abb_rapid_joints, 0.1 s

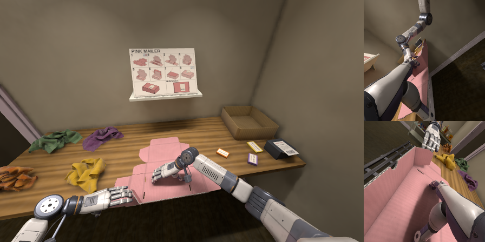R joints 37 21 -49 86 66 -67 -44, 514 -9 817, 2 4 -100, 11 99 4, 96, tips 14 -37 105, 21 130 106, 4 129 109, -12 131 104, -30 124 85. L joints -2 39 -2 102 94 -75 -83, 424 235 838, 19 -35 -92, -7 93 -37, 96, tips 15 36 106, 22 -130 107, 4 -130 108, -12 -130 105, -31 -125 83. Torso joints 730. Base. Camera 133 -15 1462, 82 -14 -55, -17 -98 0
T_ROB_R: MoveAbsJ [37.1,20.8,-49.3,86.1,66.0,-67.3,-44.3], vmax, fine, tool0;
T_ROB_R: g_MoveTo 96.0;
T_ROB_R: Set_thumb [14.4,-37.3,104.6];
T_ROB_R: Set_index [21.0,129.9,106.4];
T_ROB_R: Set_middle [4.3,128.6,109.3];
T_ROB_R: Set_ring [-12.2,131.1,104.1];
T_ROB_R: Set_little [-30.5,123.9,84.8];
T_ROB_L: MoveAbsJ [-2.5,38.6,-1.6,101.7,94.5,-74.7,-83.4], vmax, fine, tool0;
T_ROB_L: g_MoveTo 96.0;
T_ROB_L: Set_thumb [15.2,36.4,106.4];
T_ROB_L: Set_index [21.6,-130.0,107.1];
T_ROB_L: Set_middle [4.3,-130.0,108.1];
T_ROB_L: Set_ring [-11.6,-129.8,104.9];
T_ROB_L: Set_little [-30.7,-125.4,82.9];
Set_torso [729.9];
Set_base [0.0,0.0,0.0];

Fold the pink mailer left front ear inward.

T_ROB_R: MoveAbsJ [36.9,20.2,-50.1,83.7,65.5,-67.3,-45.1], vmax, fine, tool0;
T_ROB_R: Set_thumb [14.2,-30.5,110.7];
T_ROB_R: Set_middle [4.4,117.5,115.2];
T_ROB_R: Set_little [-30.7,124.8,83.9];
T_ROB_L: MoveAbsJ [-0.3,37.2,-4.8,107.3,86.3,-71.4,-73.0], vmax, fine, tool0;
T_ROB_L: Set_thumb [15.1,36.6,106.3];
T_ROB_L: Set_index [21.6,-130.2,107.1];
T_ROB_L: Set_middle [4.3,-129.9,108.2];
T_ROB_L: Set_ring [-13.6,-131.8,103.9];
T_ROB_L: Set_little [-30.5,-125.7,82.9];
Set_torso [727.9];
